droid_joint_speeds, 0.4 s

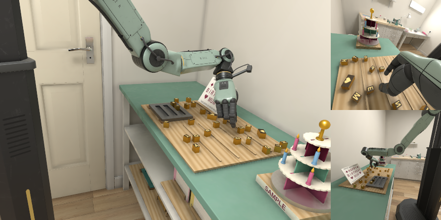R joints 13 32 60 -38 -111 139, 572 -272 70, 10 -29 -95, -91 -42 3, 17, tips 19 31 149, 20 82 150, 8 53 89, -13 49 80. Torso joints 716. Base. Camera -246 -674 452, 68 63 -38, 70 -71 6

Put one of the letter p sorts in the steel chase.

[0.29, 0.28, -0.56, 0.12, 0.14, 0.17, 0.85, 0.000, 0.000, 0.000, 0.000, 0.000, 0.000, 0.000, 0.000, 0.000, 0.000, 0.000, 0.000, 0.000, 0.000, 0.000, 0.000]
